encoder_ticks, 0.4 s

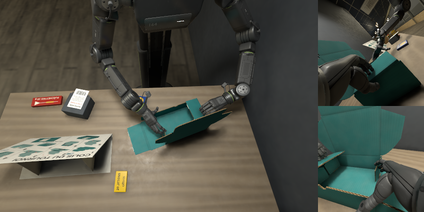R joints -10 22 -19 104 50 -38 17, 410 -77 62, -3 70 -71, 100 5 1, 81, tips 15 -27 92, 21 107 91, 1 109 91, -11 104 92, -24 101 75. L joints 13 47 -41 87 127 -50 -99, 415 152 91, 10 -54 -84, -16 82 -55, 31, tips 13 -17 104, 18 -63 105, 4 -60 104, -10 -62 102, -23 -64 92. Torso joints 851. Base. Camera 675 -186 829, -41 13 -90, 23 97 4
1934,2295,1837,3226,2612,1619,2246,81,15,-27,92,21,107,91,1,109,91,-11,104,92,-24,101,75,2199,2588,1580,3038,3496,1478,921,31,13,-17,104,18,-63,105,4,-60,104,-10,-62,102,-23,-64,92,851,0,0,2048

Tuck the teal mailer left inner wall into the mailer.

1938,2295,1833,3217,2620,1624,2239,81,13,-24,94,18,106,92,3,108,92,-11,104,93,-24,101,75,2219,2587,1555,3047,3459,1494,957,46,12,-10,104,17,-70,105,3,-74,105,-10,-70,102,-23,-72,92,851,0,0,2048
